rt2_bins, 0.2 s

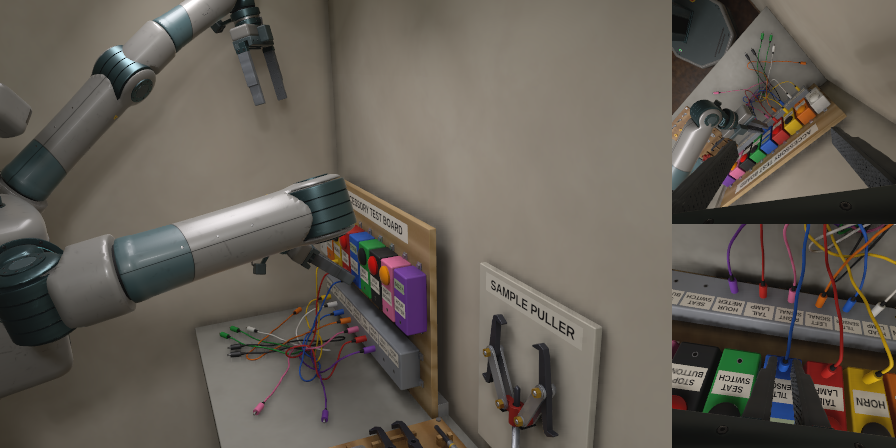R 721 -130 1078, 73 -25 -64, 32 95 0, 20. L 698 88 1486, 13 -19 -97, 82 57 0, 128. Base. Camera -49 -1100 1572, 59 76 -28, 78 -62 -6

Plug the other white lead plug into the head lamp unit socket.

0 122 131 134 128 128 128 200 128 128 128 128 128 128 0 128 128 128
